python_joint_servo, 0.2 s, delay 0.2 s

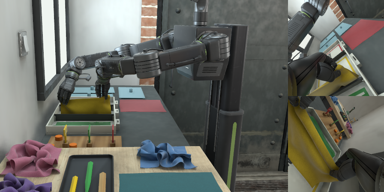R joints 68 31 -75 63 96 -49 -65, 658 -132 92, 30 -3 -95, 19 98 3, 0, tips 14 29 104, 17 40 105, 4 39 106, -10 39 102, -23 40 92. L joints 80 15 -94 86 97 -47 -28, 473 -102 119, 0 -2 -100, 4 100 -2, 0, tips 16 -40 102, 17 -52 104, 4 -41 107, -11 -42 103, -23 -43 92. Torso joints 732. Base. Camera 681 1340 501, -26 -93 -25, -97 26 3
right.servo_j([1.195, 0.545, -1.302, 1.100, 1.683, -0.858, -1.137])
right.gripper.move(0.000)
right.move_thumb(0.014, 0.029, 0.104)
right.move_index(0.017, 0.040, 0.105)
right.move_middle(0.004, 0.039, 0.106)
right.move_ring(-0.010, 0.039, 0.102)
right.move_little(-0.023, 0.040, 0.092)
left.servo_j([1.391, 0.269, -1.640, 1.509, 1.691, -0.826, -0.483])
left.gripper.move(0.000)
left.move_thumb(0.016, -0.040, 0.102)
left.move_index(0.017, -0.052, 0.104)
left.move_middle(0.004, -0.041, 0.107)
left.move_ring(-0.011, -0.042, 0.103)
left.move_little(-0.023, -0.043, 0.092)
torso.move(0.732)
base.move(0.000, 0.000, 0.000)

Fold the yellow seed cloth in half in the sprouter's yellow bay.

right.servo_j([1.135, 0.568, -1.245, 1.060, 1.754, -0.854, -1.279])
right.move_thumb(0.014, 0.043, 0.100)
right.move_index(0.016, 0.030, 0.101)
right.move_middle(0.004, 0.034, 0.104)
left.servo_j([1.361, 0.209, -1.656, 1.459, 1.660, -0.801, -0.469])
left.move_thumb(0.014, -0.047, 0.099)
left.move_index(0.018, -0.049, 0.103)
left.move_middle(0.004, -0.034, 0.103)
left.move_ring(-0.010, -0.041, 0.102)
left.move_little(-0.023, -0.044, 0.092)
